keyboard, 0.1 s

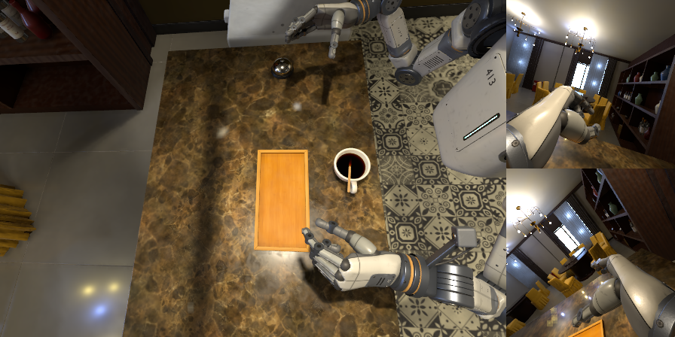R 86 531 506, -52 17 -84, -85 -13 50, 96, tips 15 -12 123, 21 106 124, 4 106 125, -13 107 122, -28 104 102. L 57 484 54, -69 31 65, 70 53 48, 11, tips 16 -28 124, 16 -64 125, 6 -43 74, -10 -40 66, -21 -39 59. Camera 1739, -10 94 33, 99 10 0

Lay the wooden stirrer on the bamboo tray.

L> d8 f18 w4 k3 e2 j1 x6 thumb -2 16 4 index -3 -16 4 middle 0 0 4 ring 0 0 4 little -1 1 3
